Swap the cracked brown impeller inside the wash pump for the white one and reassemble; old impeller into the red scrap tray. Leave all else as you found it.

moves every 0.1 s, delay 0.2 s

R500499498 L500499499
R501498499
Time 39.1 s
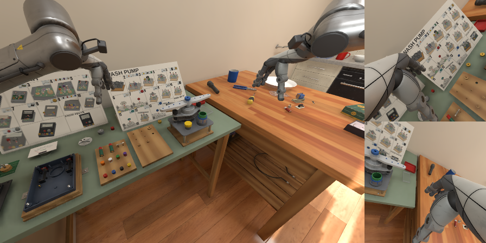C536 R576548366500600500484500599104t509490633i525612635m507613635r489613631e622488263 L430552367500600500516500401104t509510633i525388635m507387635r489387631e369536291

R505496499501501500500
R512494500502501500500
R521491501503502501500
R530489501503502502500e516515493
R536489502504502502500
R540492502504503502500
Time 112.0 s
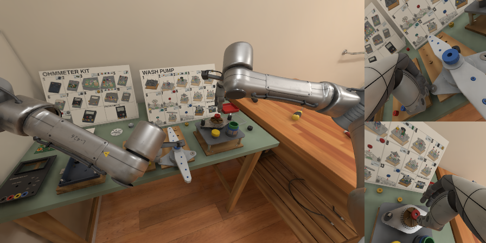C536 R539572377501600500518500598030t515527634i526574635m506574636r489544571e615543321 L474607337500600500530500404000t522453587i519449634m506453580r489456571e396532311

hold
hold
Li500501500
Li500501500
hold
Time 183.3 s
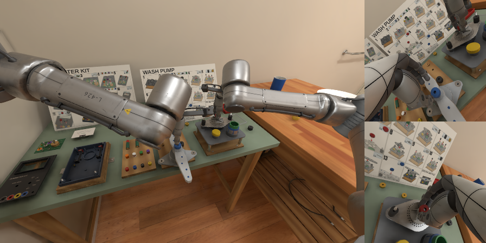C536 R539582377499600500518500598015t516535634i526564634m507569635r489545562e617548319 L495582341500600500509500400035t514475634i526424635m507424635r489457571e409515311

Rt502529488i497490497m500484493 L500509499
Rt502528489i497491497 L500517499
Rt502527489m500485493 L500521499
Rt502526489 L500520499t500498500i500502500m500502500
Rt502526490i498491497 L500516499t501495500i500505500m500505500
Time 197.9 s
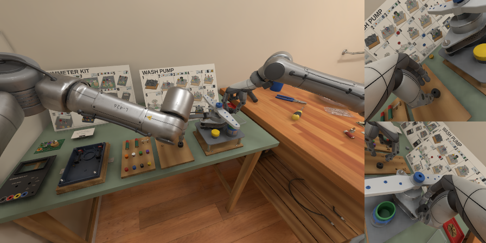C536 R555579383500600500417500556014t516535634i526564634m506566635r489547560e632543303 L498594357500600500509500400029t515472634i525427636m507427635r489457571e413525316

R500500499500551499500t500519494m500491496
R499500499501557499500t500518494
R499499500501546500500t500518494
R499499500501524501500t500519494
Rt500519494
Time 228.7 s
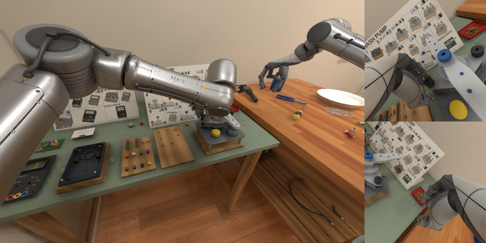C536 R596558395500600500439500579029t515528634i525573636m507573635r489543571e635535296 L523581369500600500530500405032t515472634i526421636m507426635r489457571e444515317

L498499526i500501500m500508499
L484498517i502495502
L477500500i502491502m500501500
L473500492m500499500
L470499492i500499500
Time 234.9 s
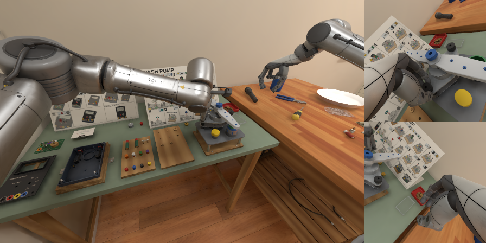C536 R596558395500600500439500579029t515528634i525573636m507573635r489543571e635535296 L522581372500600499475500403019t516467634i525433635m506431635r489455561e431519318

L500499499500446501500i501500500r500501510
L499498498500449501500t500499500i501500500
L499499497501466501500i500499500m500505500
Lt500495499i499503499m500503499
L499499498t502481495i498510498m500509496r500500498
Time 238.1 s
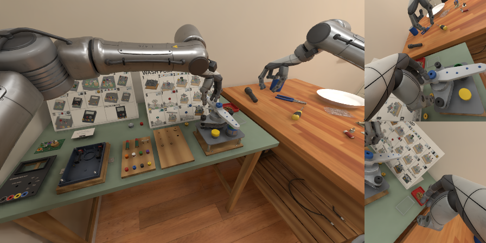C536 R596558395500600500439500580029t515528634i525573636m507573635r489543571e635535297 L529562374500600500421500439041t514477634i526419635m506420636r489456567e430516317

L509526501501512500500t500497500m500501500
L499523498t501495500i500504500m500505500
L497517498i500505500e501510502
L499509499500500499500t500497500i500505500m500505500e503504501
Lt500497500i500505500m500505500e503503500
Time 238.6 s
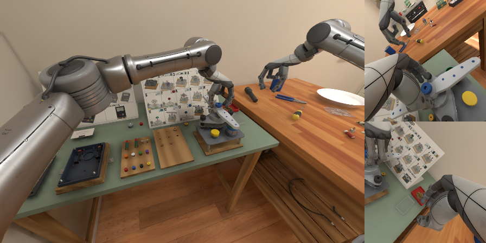C536 R595558395500600500439500579029t515528634i525573636m507573635r489543571e635535296 L538571377500600500404500471044t514478634i526418635m506419635r489457571e442529321

Li500505500
Lt500501500i500505500m500505500
Lt500502500i500505500m500505500
L499499498500496500500i500505500m501500500
L499499498500479500500i500502500m500498500
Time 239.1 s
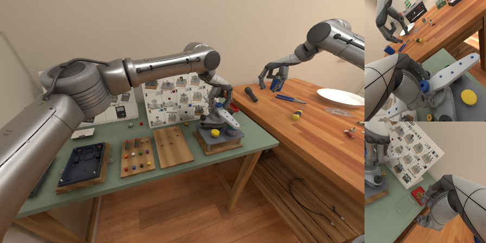C536 R596558395500600500439500579029t515528634i525573636m507573635r489543571e635535296 L538573377500600500404500471033t514476634i526426635m506426635r489457571e442529321

L498499498500460501500t500495499m500502499
L499498498501450500500t501491499i499503499m500505499r500499498
L499498498501448500500t501488498i499505498m500507498r500500497
L500499498501448500500t500490499i499506498m500507498r500500497
L500499498501447500500t500490498i499507498m500508497r500500497e540480490
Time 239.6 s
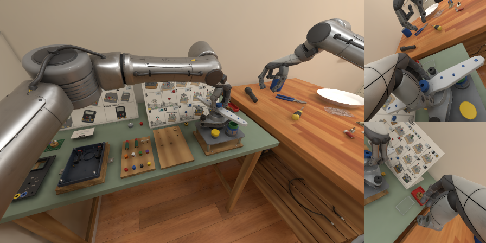C536 R596558395500600500439500579029t515528634i525573636m507573635r489543571e635535296 L538573377500600499421499438032t514476633i526428636m507427635r489457571e440520319

L500498499502447500500t500491499r500500497
L500498498501450501500t500493499i499505499m500506499
L500498498501467501500t500497500i500501500m500502500r500500501
L500499498501486501500t500500499i500499500m500499500r500500502
Li500499500
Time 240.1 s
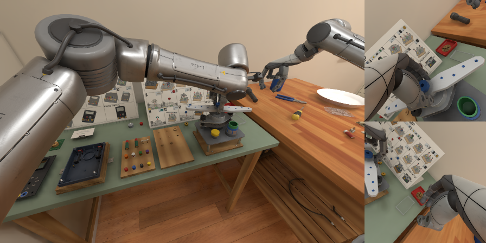C536 R596558395500600500439500580029t515528634i525573636m507573635r489543571e634535296 L538573377501600499510499400030t514475634i526429635m507428635r489457566e458512314

Lt500501500i500499500m500499500
L499498498i500499500m500499500
L499496498t500503501i500497500m500497500
L499484498500501500500t499506500i500492500m500491499r500500501
L499471499t499507500i500490500m500490500r500500503e505489494
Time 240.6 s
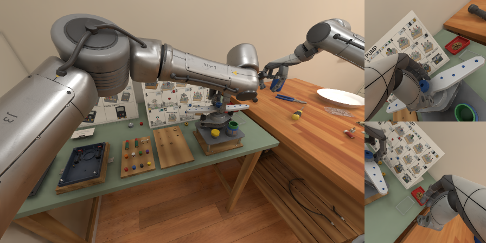C536 R595558395500600500439500579029t515528634i525573636m507573635r489543571e635535296 L538573377500600500522500402034t514477634i526427635m507426636r489457567e462512313

L499464499t499504500m500493500e506486492
L497464497t500501500r500500502e505485492
L490461495r500500501
L480460491500501500500r500500501
L465472485500502500500
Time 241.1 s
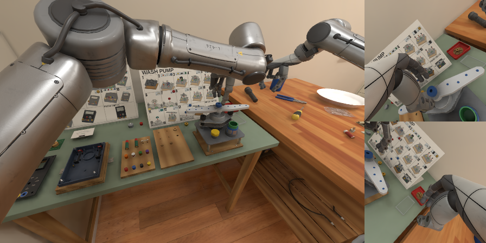C536 R596558395500600500439500579029t515528634i525573636m507573635r489543571e634535296 L538560377500600500521500402051t513483634i526416635m507415636r489457570e462505310

L453488480500503500500
L447499479499503500500e443489498
L446503479499503500500e444492495
L447504478499503500500e445495492
L448505477499503501500
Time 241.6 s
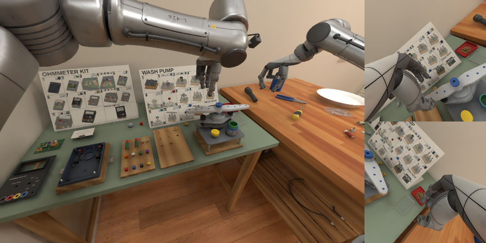C536 R595558395500600500439500579029t515528634i525573636m507573635r489543571e635535297 L521549370500600501517501402051t513483634i526416635m507415636r489457571e441496308

L447504477499503501500
L448504478499503500500
L451504480499503500500
L457504482e460502483
L465504485498502501500
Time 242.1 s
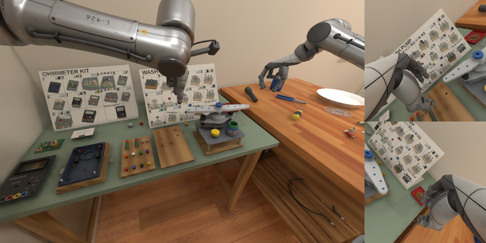C536 R596558395500600500439500579029t515528634i525573636m507573635r489543571e635535297 L494551360501600501512501401051t513483634i526416635m507415636r489457571e412494301

L473503488
L484501493
L493500496
L499499498500500500500
hold
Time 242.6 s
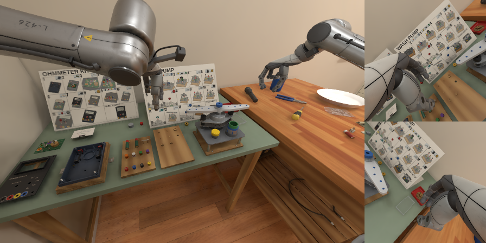C536 R596558395500600500439500579029t515528634i525573636m507573635r489543571e635535297 L478553353500600500509500400051t513483634i526416635m507415636r489457571e396495294

L499499499
hold
hold
hold
hold
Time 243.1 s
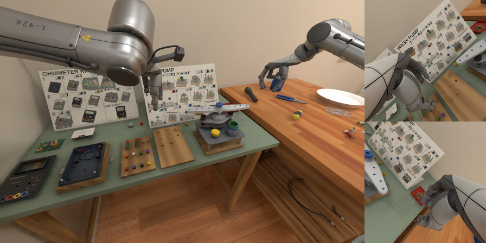C536 R596558395500600500439500579029t515528634i525573636m507573635r489543571e635535297 L478553353500600500509500400051t513483634i526416635m507415636r489457571e396495294

hold
hold
hold
hold
hold
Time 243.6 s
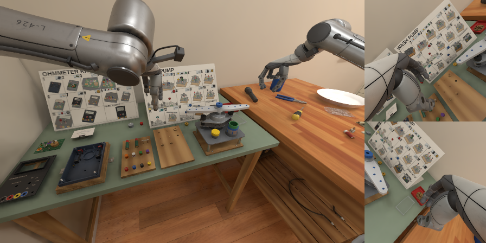C536 R596558395500600500439500579029t515528634i525573636m507573635r489543571e635535297 L478553353500600500509500400051t513483634i526416635m507415636r489457571e396495294

hold
hold
hold
hold
hold
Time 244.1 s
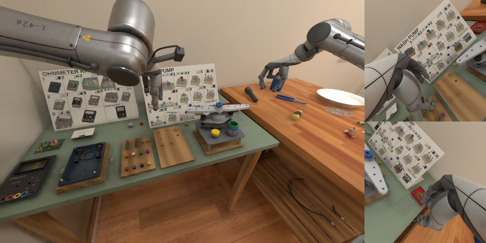C536 R596558395500600500439500579029t515528634i525573636m507573635r489543571e635535297 L478553353500600500509500400051t513483634i526416635m507415636r489457571e396495294

done
